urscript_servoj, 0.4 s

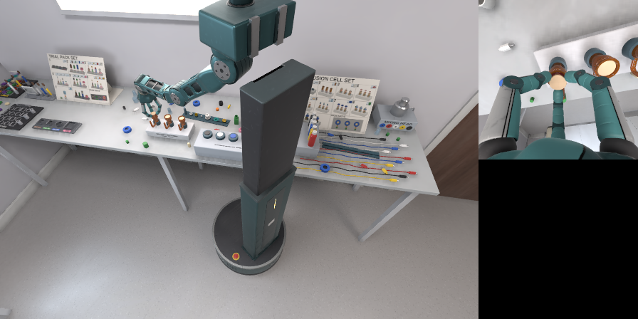R joints -16 46 44 -17 -54 -152, 661 138 133, 0 1 -100, -99 12 0, 27, tips 0 -22 152, 18 10 152, -20 11 152. Torso joints 835. Base. Camera -456 426 986, 48 -39 -79, -66 -75 -3
servoj([-0.2754, 0.8025, 0.7717, -0.3039, -0.9383, -2.6478])
rq_move(209)
set_thumb([0.000, -0.022, 0.152])
set_index([0.018, 0.010, 0.152])
set_middle([-0.020, 0.011, 0.152])
set_torso([0.835])
set_base([0.000, 0.000, 0.0000])

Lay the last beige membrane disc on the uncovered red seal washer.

rq_move(196)
set_thumb([0.000, -0.026, 0.152])
set_index([0.022, 0.013, 0.153])
set_middle([-0.023, 0.013, 0.152])
set_base([0.000, 0.000, 0.0002])
